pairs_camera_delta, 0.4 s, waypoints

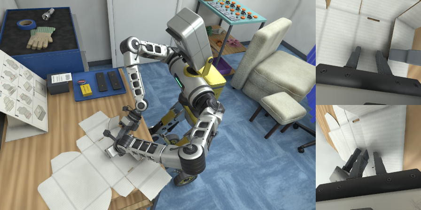R -193 171 989, -55 83 13, 41 13 90, 26. L -229 221 972, -47 29 83, 67 -48 56, 39. Base. Camera 902, 10 -67 -73

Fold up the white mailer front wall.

R: position x=+5 y=-14 z=-5 rotation rx=+3.8 ry=+5.0 rz=-8.5 grip=+4 | L: position x=+2 y=+10 z=+12 rotation rx=-0.8 ry=+1.8 rz=-0.1 grip=+1 | base forward=+0 left=+0 turn_left=+0.0
